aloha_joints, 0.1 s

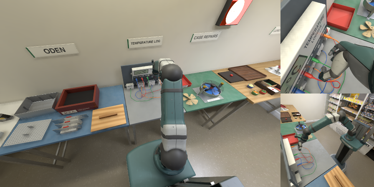R joints 15 45 75 37 92, 742 -153 184, 48 49 -73, -2 -82 -57, 32, tips 16 15 108, 15 79 109, 7 44 74. Torso joints 703. Base. Camera 17 152 794, 65 -18 -74, -26 -97 0
[0.269, 0.783, 1.316, 0.641, 1.613, 0.33, 0.016, 0.015, 0.108, 0.015, 0.079, 0.109, 0.007, 0.044, 0.074, 0.703, 0.000, 0.000, 0.000]

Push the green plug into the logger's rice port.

[0.298, 0.621, 1.576, 0.472, 1.517, 0.34, 0.016, 0.014, 0.109, 0.016, 0.080, 0.109, 0.007, 0.044, 0.074, 0.703, 0.000, 0.000, 0.000]
